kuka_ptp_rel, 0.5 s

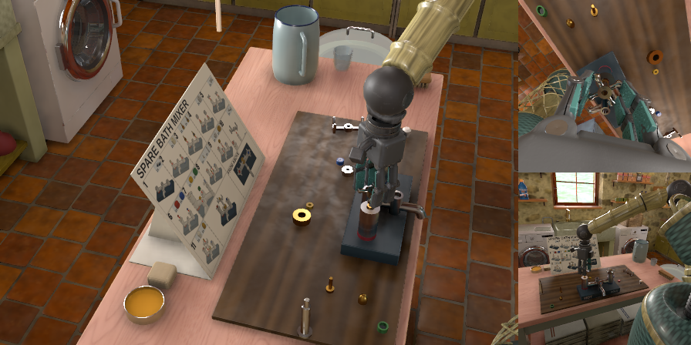R joints 148 13 42 108 -35 -60 21, 641 17 1037, 0 0 -100, 54 -84 0, 47. Torso joints 517. Base. Camera 796 1008 1925, 6 -75 -65, -100 -7 0

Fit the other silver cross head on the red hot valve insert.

PTP_REL {A1 -0.09, A2 -0.09, A3 -0.29, A4 0.09, A5 0.03, A6 0.32, A7 0.34}
GRIP(37.5)
